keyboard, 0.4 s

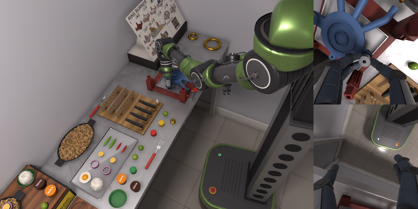R 281 1144 980, -1 100 0, 4 1 -100, 126, tips 0 -74 145, 12 73 147, -12 73 146. L -35 1073 945, 0 99 16, 4 16 -99, 16, tips 0 17 144, 12 -17 146, -12 -16 146. Base. Camera 2011, -7 80 59, 100 9 0

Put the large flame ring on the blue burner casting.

L> a2 w2 e47 x15
